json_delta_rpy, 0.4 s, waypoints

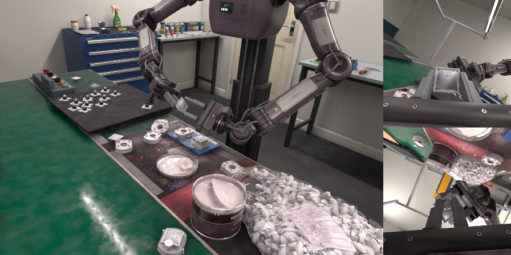R 473 24 193, 33 91 -25, -86 18 -48, 16. L 474 59 202, 32 -91 27, -86 -16 48, 43. Base. Camera 1128 623 557, -70 -56 -45, -65 76 5

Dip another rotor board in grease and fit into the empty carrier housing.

{"right": {"position": {"x": -1.0, "y": -0.3, "z": 0.7}, "rotation": {"roll": 0.1, "pitch": 0.0, "yaw": -0.1}, "grip": 0.27}, "left": {"position": {"x": -0.1, "y": -0.1, "z": -0.1}, "rotation": {"roll": -0.1, "pitch": -0.1, "yaw": 0.1}, "grip": 0.30}}
